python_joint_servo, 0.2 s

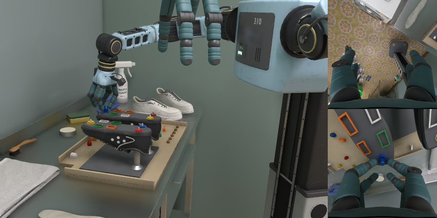R joints 77 59 -87 97 72 -82 -1, 513 -324 1081, 11 -13 -98, 77 64 0, 20, tips 19 -18 131, 19 18 131, -19 18 131, -19 -18 131. L joints -11 128 20 93 -52 93 -75, 430 388 1361, 0 0 -100, 0 -100 0, 112, tips 19 66 131, 19 -66 131, -19 -66 131, -19 66 131. Torso joints 888. Base. Camera 574 853 1413, -23 -93 -28, -97 23 3
right.servo_j([1.347, 1.037, -1.522, 1.690, 1.263, -1.434, -0.017])
right.gripper.move(0.020)
right.move_thumb(0.019, -0.018, 0.131)
right.move_index(0.019, 0.018, 0.131)
right.move_middle(-0.019, 0.018, 0.131)
right.move_ring(-0.019, -0.018, 0.131)
left.servo_j([-0.184, 2.241, 0.354, 1.625, -0.907, 1.631, -1.308])
left.gripper.move(0.112)
left.move_thumb(0.019, 0.066, 0.131)
left.move_index(0.019, -0.066, 0.131)
left.move_middle(-0.019, -0.066, 0.131)
left.move_ring(-0.019, 0.066, 0.131)
torso.move(0.888)
base.move(0.000, 0.000, 0.000)

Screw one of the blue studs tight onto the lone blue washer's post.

right.servo_j([1.348, 1.077, -1.530, 1.711, 1.304, -1.323, -0.650])
right.move_index(0.019, 0.017, 0.132)
right.move_middle(-0.019, 0.017, 0.131)
right.move_ring(-0.019, -0.017, 0.131)
left.servo_j([-0.184, 2.239, 0.352, 1.629, -0.908, 1.628, -1.307])
torso.move(0.890)
